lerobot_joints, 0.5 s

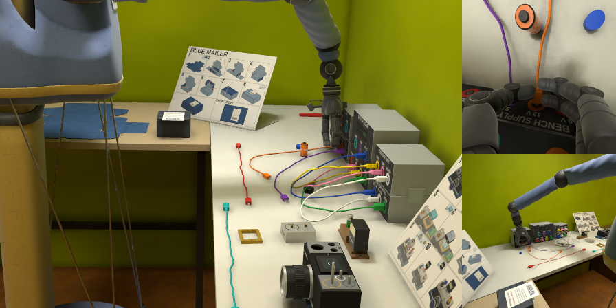R joints 92 3 -122 68 -71 6 77, 874 -9 26, 2 -21 -98, 20 96 -20, 5, tips 0 -17 159, 15 6 159, -15 14 161. Torso joints 794. Base. Camera 90 -1874 640, 21 93 -31, 98 -22 3
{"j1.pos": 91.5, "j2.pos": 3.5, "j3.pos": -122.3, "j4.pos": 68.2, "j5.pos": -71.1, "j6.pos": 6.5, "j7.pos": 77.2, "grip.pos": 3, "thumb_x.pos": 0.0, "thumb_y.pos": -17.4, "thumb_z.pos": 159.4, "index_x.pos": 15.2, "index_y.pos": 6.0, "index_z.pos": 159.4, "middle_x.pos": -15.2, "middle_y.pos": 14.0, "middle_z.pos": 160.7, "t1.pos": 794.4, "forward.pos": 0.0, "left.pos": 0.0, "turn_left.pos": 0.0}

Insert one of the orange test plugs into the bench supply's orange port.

{"j1.pos": 91.3, "j2.pos": 2.9, "j3.pos": -122.6, "j4.pos": 65.5, "j5.pos": -71.1, "j6.pos": 7.3, "j7.pos": 75.4, "grip.pos": 0, "thumb_x.pos": 0.0, "thumb_y.pos": 11.6, "thumb_z.pos": 137.4, "index_x.pos": 15.2, "index_y.pos": -15.5, "index_z.pos": 145.0, "middle_x.pos": -15.2, "middle_y.pos": -10.0, "middle_z.pos": 144.7, "t1.pos": 794.3, "forward.pos": 0.0, "left.pos": 0.0, "turn_left.pos": 0.0}
